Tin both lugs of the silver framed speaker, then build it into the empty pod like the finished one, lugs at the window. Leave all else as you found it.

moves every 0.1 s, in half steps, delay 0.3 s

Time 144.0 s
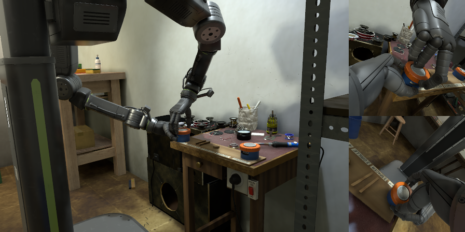C510 R504559502500600500427500432053t513508604i520574605m505573605r492534554l482533549e524469464 L504567503559544432425500434032t514492605i513433605m505462553r491464547l482465543e394516519

R500500500502622499500r500500498l500500498
R500500497500636500500
R500498497501640502500r500500498l500501498
R499498498501642502500
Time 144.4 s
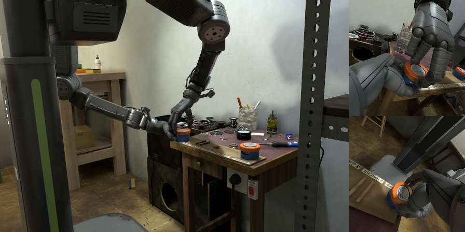C510 R504559502500600500411500455052t512507605i520573605m505572605r492534551l482533546e528469458 L503567503559544432425500434032t514492605i513433605m505462553r491464547l482465543e394516519

R497498500501642502500
R491498502503640503500t503524497i499489500r499501499l500501499
R496496501504618505500e501420552
R499498498503588503500i499491500m500492499e494448545
